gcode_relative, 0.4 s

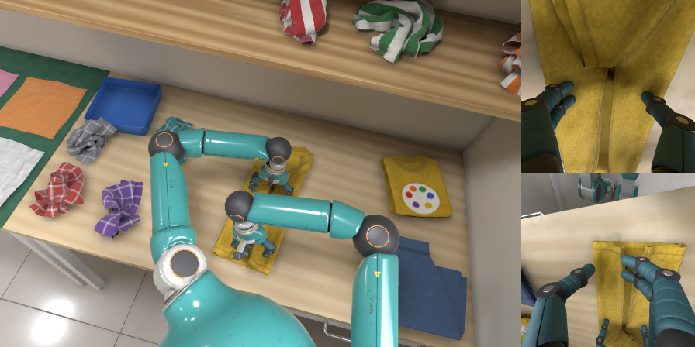R 285 145 871, 3 -21 -98, -27 94 -21, 37, tips 0 -28 146, 12 27 147, -12 27 147. L 501 231 805, -1 1 -100, 25 -97 -1, 96, tips 0 57 146, 12 -56 147, -12 -56 147. Base. Camera -34 -20 1842, 47 26 -84, 56 -83 6

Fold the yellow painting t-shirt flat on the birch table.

T1 G91 G1 X0.0 Y0.0 Z0.0 A0.0 B0.0 C0.0 S37.5
T2 G91 G1 X0.0 Y0.0 Z-3.0 A0.0 B0.0 C0.0 S102.5
T2 M100 (thumb) 0.0 2.5 0.1
T2 M100 (index) 0.0 -2.4 0.1
T2 M100 (middle) 0.0 -2.4 0.1
